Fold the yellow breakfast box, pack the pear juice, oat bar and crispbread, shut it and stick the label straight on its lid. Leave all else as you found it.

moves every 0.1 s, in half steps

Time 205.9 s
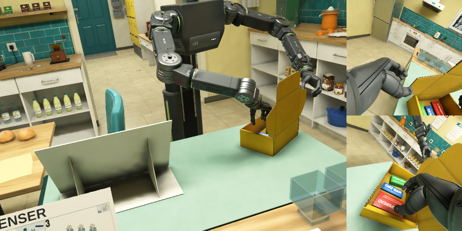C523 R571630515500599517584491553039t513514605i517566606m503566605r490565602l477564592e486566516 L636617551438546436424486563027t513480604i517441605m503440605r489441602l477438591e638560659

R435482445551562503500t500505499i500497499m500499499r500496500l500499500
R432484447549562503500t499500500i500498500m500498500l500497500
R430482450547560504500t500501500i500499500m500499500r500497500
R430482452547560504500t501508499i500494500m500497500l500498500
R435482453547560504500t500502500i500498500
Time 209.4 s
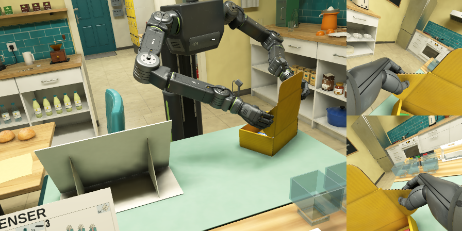C523 R576617493585546526523514404002t513533603i518546604m503549604r490552602l477554592e466565516 L624617541473547416404486523000t513465602i517455603m503452604r490449602l477445592e628579655

R493500519500552500500t499494502e494576544 L481500506500444500500t501496499i501500500m500501500r500502499l500501500e427584477
R496500521500552500500e505582550 L478498504500444500500t501499500i500498501r500501500e411590471
R496500521500554500500t500499500e514588556 L476500504500446500500t501500500i500497501m500499500e394594466
R498498525500554498500e524592563 L476500502498446500500t501501500r500501500e381592461
R498498525500554498500t500501500l500498499e533594571 L474500503498446500500t501502500i500498500m500499500l499502500e369586452
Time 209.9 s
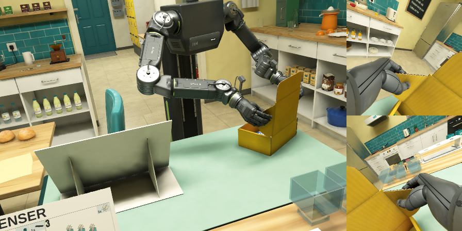C523 R575617495588547496488514402012t512527605i518551606m503551605r490552602l477554592e466580526 L621616542505547412402487488003t512468603i518452604m503451604r489448603l477444592e611596651

R498498525500554498500e545594581 L474500501498444502500t500502501i500498501r500502499e360574444
R499500527500552498500l500497499e551590588 L471500499500446502500i500499500l500502499e357562440
R500498533500538498500e543576582 L467500498500460500500t501496499i500502499m500501500r500502499l500503499e373544450
R503496540500524498500l501497500e532560574 L459498497500476500500e394530464
R506496544l501497500e522546563 L455496496t501496499i500501500l500501500e411520480
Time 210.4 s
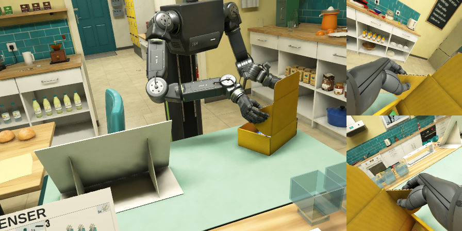C523 R575617500583547471460514409011t512528605i518551606m503551605r490552602l476554591e473595540 L617617542531547417410486459004t513468603i518453604m503451604r489449602l477444592e587607642

R511496547500504498500t500504500i500496500m500497500r500497500l501498500e517540560 L454496492498498500500t501494498i500502500m500502500e420514486
R514500546500498498500t500506500i500494500m500495500r500499500l501499500e515536558 L455498488498504500500t502482492i499509497m500506498r501504499l500501500e426510487
R518500543500494498500t500506500i500494500m500499500e514530554 L458500483500506500500t505470482i499518492m501511495r501506498l500502500e435508487
R516500532t500506500i500498499m500499499l500501500e511522539 L469500483500508498500t506468477i499522488m501512493r501506498e453504490
R514500520500494498500t501505498i499492497m500495498r500499499l499500500e508512523 L477500486t505469478i500524487m501514493l500502500e474502492
